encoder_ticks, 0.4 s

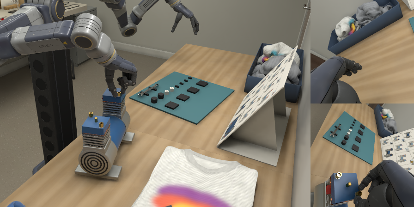R joints 78 81 -75 89 112 -85 -58, 433 -328 990, 0 0 -100, 35 94 0, 5, tips 15 33 124, 16 61 125, 6 43 74, -10 40 66, -21 39 59. L joints 92 47 -51 116 50 -98 5, 374 447 975, 0 0 -100, -97 -26 0, 96, tips 15 12 123, 21 -106 124, 4 -106 125, -13 -107 122, -28 -104 102. Torso joints 552. Base. Camera 857 -1070 1425, -33 81 -49, 91 40 5
2936,2968,1192,3063,3323,1079,1391,5,15,33,124,16,61,125,6,43,74,-10,40,66,-21,39,59,3099,2587,1470,3366,2617,928,2107,96,15,12,123,21,-106,124,4,-106,125,-13,-107,122,-28,-104,102,552,0,0,2048

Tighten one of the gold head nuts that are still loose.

2934,2967,1192,3060,3322,1080,1390,0,15,35,124,16,54,125,6,44,74,-10,40,66,-21,39,59,3099,2587,1470,3365,2617,928,2107,96,15,12,123,21,-106,124,4,-106,125,-13,-107,122,-28,-104,102,552,0,0,2048
